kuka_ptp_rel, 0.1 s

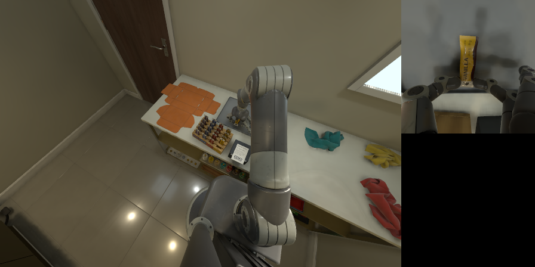R joints -25 53 -9 91 -4 44 96, 625 170 823, -1 -6 -100, -7 -100 6, 23, tips 0 -27 157, 30 113 166, 0 20 159, -30 114 166. Torso joints 806. Base. Camera 1 184 1658, 45 21 -87, 41 -91 0

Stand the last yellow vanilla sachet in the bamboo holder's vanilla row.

PTP_REL {A1 -0.36, A2 -2.44, A3 -0.46, A4 0.65, A5 -0.77, A6 2.13, A7 -0.60}
GRIP(19.2)
